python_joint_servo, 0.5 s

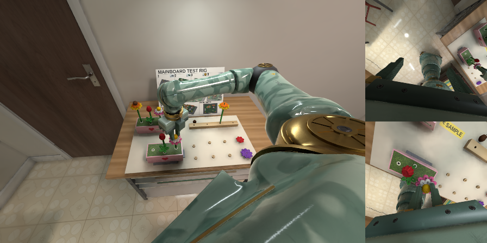R joints 80 58 -86 123 111 -105 93, 388 -245 169, 0 0 -100, 7 -100 0, 21. L joints 137 36 -110 94 -95 115 -165, 455 190 445, 0 0 -100, 0 -100 0, 110. Torso joints 369. Base. Camera 116 -52 606, 52 -45 -73, -65 -76 0
right.servo_j([1.396, 1.017, -1.500, 2.139, 1.935, -1.825, 1.630])
right.gripper.move(0.021)
left.servo_j([2.391, 0.631, -1.927, 1.642, -1.663, 2.006, -2.882])
left.gripper.move(0.110)
torso.move(0.369)
base.move(0.000, 0.000, 0.000)

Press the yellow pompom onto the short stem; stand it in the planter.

right.servo_j([1.398, 1.016, -1.501, 2.141, 1.938, -1.827, 1.633])
right.gripper.move(0.040)
